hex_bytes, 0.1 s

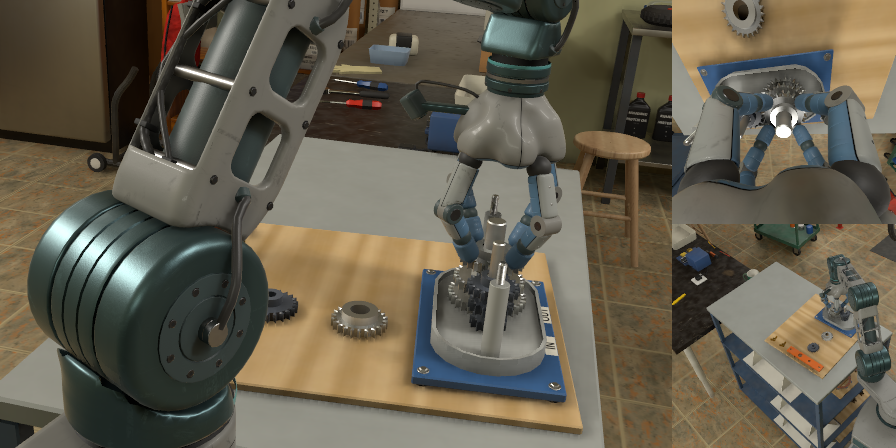R 181 335 765, 0 100 0, 86 0 50, 46, tips 0 -33 156, 32 0 156, 0 32 156, -32 0 156. Base. Camera 436, 2 39 92, 100 -5 0

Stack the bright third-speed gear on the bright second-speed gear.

80180181B800800800CE4800800800800800800800800800800800800800800800
